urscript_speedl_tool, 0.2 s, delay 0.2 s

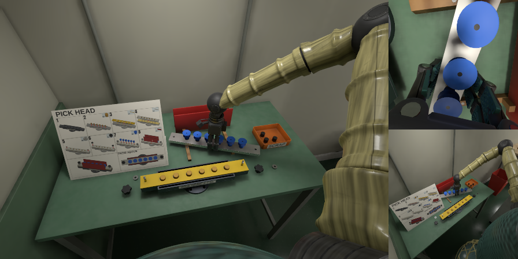R 94 682 615, 0 100 0, 21 0 98, 56. Base. Head -22 44. Camera 1576, 0 70 72, 100 0 0

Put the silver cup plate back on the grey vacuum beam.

speedl(in_tool([-0.028, -0.075, -0.128, 0.01, -0.01, -0.14]), a=5)
rq_move(151)
set_base([0.000, 0.000, 0.00])
set_head([0.00, 0.00])
